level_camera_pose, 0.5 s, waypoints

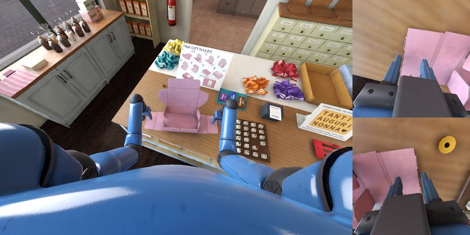R 303 797 400, -9 100 1, 99 9 -7, 44. L -222 796 436, 9 100 -1, 99 -9 -8, 44. Base. Camera 827, 0 88 48, 100 0 0
R576699350491600501599509493044 L444699359509600499599491492044 B500500500

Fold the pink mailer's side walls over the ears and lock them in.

R575704350493600500599507493044 L446704359508600500599492492044
